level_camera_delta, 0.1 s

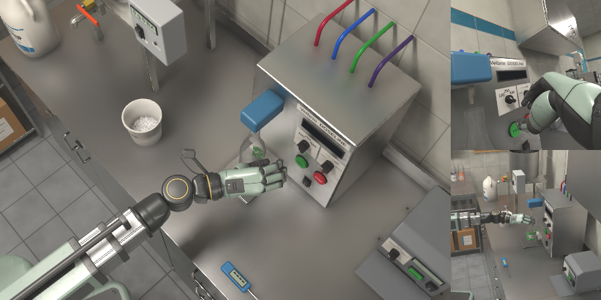R 110 1049 513, 67 46 58, 73 -56 -40, 26, tips 15 26 124, 21 66 125, 4 68 125, -13 69 122. Camera 1269, 0 89 46, 100 0 0

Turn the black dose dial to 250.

R519489499497500480499t500500500i500501500m500500500r500500500
